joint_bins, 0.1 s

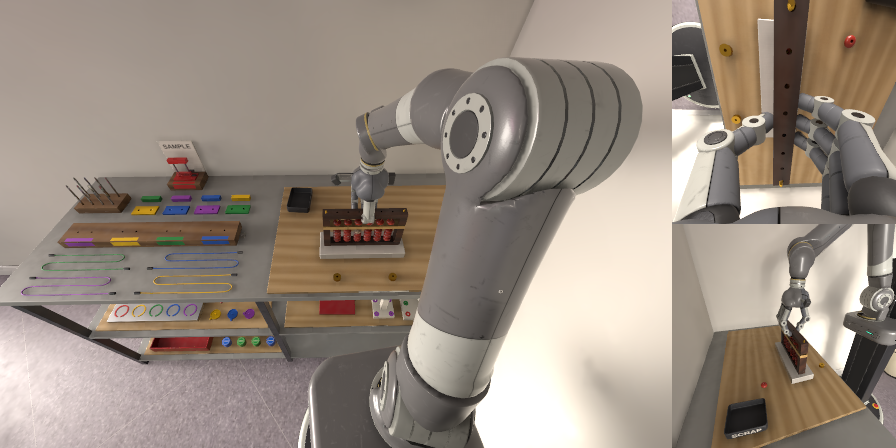R joints 21 14 20 112 -23 61 -6, 546 -27 194, 6 -1 -100, 99 -14 6, 24, tips 0 -24 175, 30 23 178, 0 23 178, -30 23 178. Torso joints 758. Base. Camera 17 145 774, 65 -10 -76, -15 -99 0

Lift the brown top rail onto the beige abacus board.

128 126 128 125 127 134 125 15 128 128 128 128 128 128 128 128 128 128 128 128 128 128 128 128
